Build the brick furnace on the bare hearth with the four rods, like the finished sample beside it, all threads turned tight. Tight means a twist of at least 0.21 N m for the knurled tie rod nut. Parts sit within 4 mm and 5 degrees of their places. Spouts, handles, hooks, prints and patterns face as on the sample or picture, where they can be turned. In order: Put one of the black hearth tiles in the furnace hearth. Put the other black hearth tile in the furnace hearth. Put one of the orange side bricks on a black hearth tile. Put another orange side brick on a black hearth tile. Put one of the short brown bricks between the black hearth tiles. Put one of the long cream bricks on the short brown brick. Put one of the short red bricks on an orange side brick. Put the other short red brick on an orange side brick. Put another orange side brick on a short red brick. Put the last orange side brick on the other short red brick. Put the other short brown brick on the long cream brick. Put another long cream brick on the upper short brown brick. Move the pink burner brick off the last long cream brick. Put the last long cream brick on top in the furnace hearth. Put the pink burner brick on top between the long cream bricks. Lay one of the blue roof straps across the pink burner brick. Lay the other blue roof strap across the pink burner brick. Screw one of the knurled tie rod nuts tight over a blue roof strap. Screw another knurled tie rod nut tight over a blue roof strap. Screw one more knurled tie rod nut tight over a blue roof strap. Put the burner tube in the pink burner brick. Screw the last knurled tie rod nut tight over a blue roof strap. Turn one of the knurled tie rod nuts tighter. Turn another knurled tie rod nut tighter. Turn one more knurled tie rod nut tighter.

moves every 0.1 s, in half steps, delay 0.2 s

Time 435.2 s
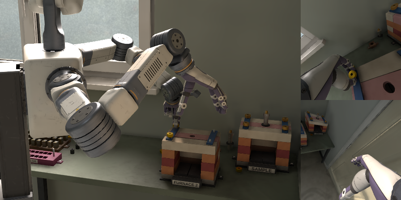C517 R537601551500600500596500526096t515488623i521606624m504606625r487607622l472604602e470591485 L530673712499600500480500402020t515471624i524436625m506436625r490460560l479460555e468592738

L500500500498612499500
L501500498498612499500r499499499l500499498
L501500498500606500500e438484529
L501500498500592500500
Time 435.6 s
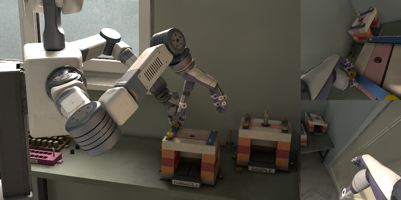C517 R537601551500600500596500526096t515488623i521606624m504606625r487607622l472604602e470591485 L530673712499600500423500436020t515471624i524436625m506436625r490459558l479459553e453588748

L499500497498580499500r500499499e484464502
L499500497498572499500
L499498497498560499500e513458487
L501498498500548500500e505490496
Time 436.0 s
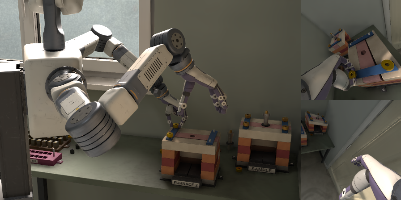C517 R537601551500600500596500526096t515488623i521606624m504606625r487607622l472604602e470591485 L530673712499600500400499506019t515471624i524436625m506436625r490458557l478458551e444584752

L501500498500542500500
L501500498500542500500e483550515
L501498498500544500500e476566518
L501500498500556500500e484582513
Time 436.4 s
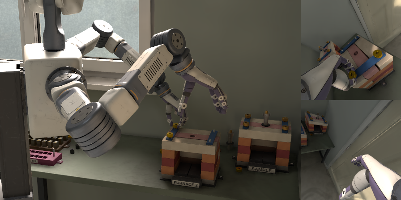C517 R537601551500600500596500526096t515488623i521606624m504606625r487607622l472604602e470591485 L530673712500600500409500541020t515471624i524436625m506436625r490458556l478458551e445580751

Re498502499 L501500498500570500500e498584503
L499498497498582499500
L499500497500594500500
L501500498500608500500
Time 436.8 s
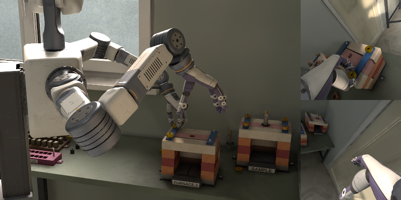C517 R537601551500600500596500526096t515488623i521606624m504606625r487607622l472604602e470591485 L530673712500600500425499566020t515471624i524437625m506436625r490458556l478458551e443595753

L499498497500612500500
L499498497500614500500e593514442
L499498497500614500500
L499498497502614501500e592496426
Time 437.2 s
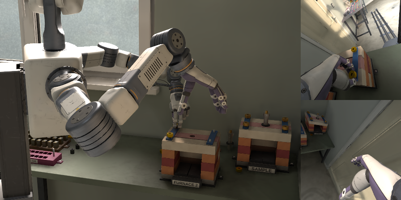C517 R537601551500600500596500526096t515488623i521606624m504606625r487607622l472604602e470591485 L531673712500600500492500600020t515471624i524437625m506436625r490458556l478458551e455604747

L498498499502614501500
L498498499503612499500e571486432
L498498499503614499500
L500498500504608501500
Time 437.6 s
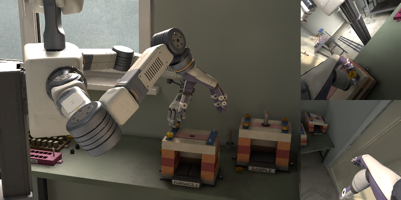C517 R537601551500600500596500526096t515488623i521606624m504606625r487607622l472604602e470591485 L531673712501600499563501577020t516471624i524437625m506437625r490458556l478458551e472604734

L500498500503586502500e529482464
L500498500504556501500m500505498r500499499
L499498502503530499500
hold
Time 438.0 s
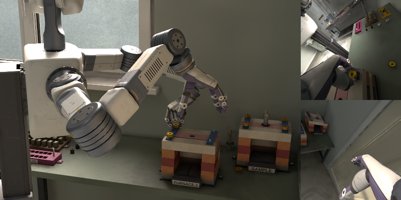C517 R537601551500600500596500526096t515488623i521606624m504606625r487607622l472604602e470591485 L531673712500600498598501519020t517471624i525436625m506437625r490458556l478458551e480602724

hold
Lt499483495
Lt499492498i499504499m500502499
L500496500t500501500i500499500m500499500
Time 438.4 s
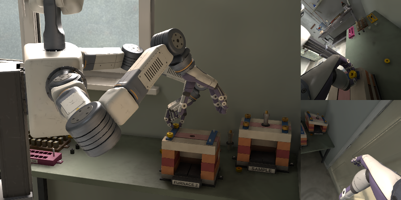C517 R537601551500600500596500526096t515488623i521606624m504606625r487607622l472604602e470591485 L530673712500600498600501506020t517471625i525436625m506437625r490457556l478458551e481601723

Lt500502500i500498500m500498500
Lt500504500i500496500m500496500
Lt499506500i500493500m500493500r500502502l500501502
L501500503t498505500i499494500r500501503l500501503
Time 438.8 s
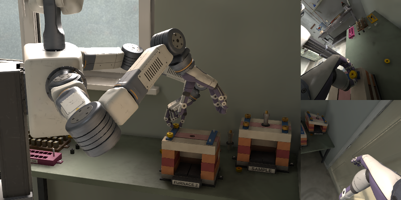C517 R537601551500600500596500526096t515488623i521606624m504606625r487607622l472604602e470591485 L530672712500600499600500506024t517474625i525434626m506435625r490457556l478458551e481600723

Lt498502500i499497500r500502507l501503504
Ll501501505
Lr500501503
L500498500r500500502l500500503
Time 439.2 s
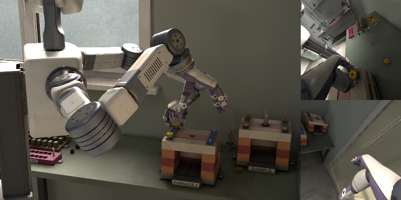C517 R537601551500600500596500526096t515488623i521606624m504606625r487607622l472604602e470591485 L530672712500600499600500505035t516479625i524428626m506429625r490459559l478460554e481600723

L500488500r500500502
L500474500l500500502
L500452500r500500502
L500430500r500500502
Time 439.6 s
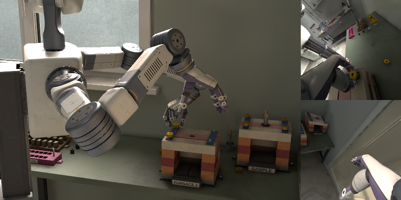C517 R537601551500600500596500526096t515488623i521606624m504606625r487607622l472604602e470591485 L531671712500600500600500506035t515478625i524428626m506429625r490460564l478461558e481600723

L500416500
L499416502
L498430499e495458504
L500450500e498462499
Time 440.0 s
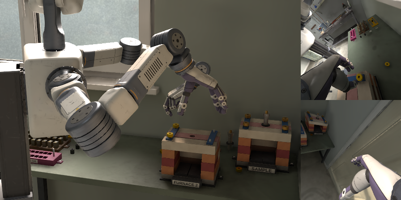C517 R537601551500600500596500526096t515488623i521606624m504606625r487607622l472604602e470591485 L530657712500600500600500505035t515478625i524428626m506429625r490460566l478460559e480594725

L500472500e502474497
L500488500
hold
hold
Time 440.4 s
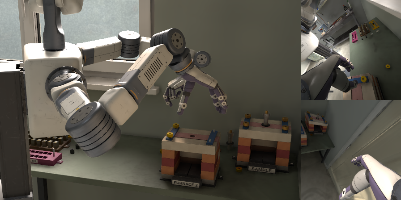C517 R537601551500600500596500526096t515488623i521606624m504606625r487607622l472604602e470591485 L530648712500600500600500506035t515478625i524428626m506429625r490460566l478460559e479587726

hold
B500500497
B500500488
B500500475
B500500463
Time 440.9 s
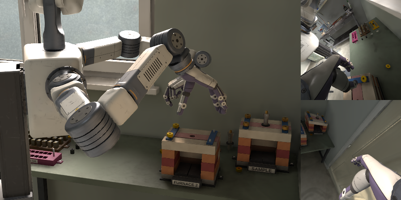C517 R536601550500600500597500526096t515488623i521606624m504606625r487607622l472604602e469591484 L531648711500600500600500505035t515478625i524428626m506429625r490460566l478460559e479587726

B500500451
B500500441
B500500435
L500500500 B500500428
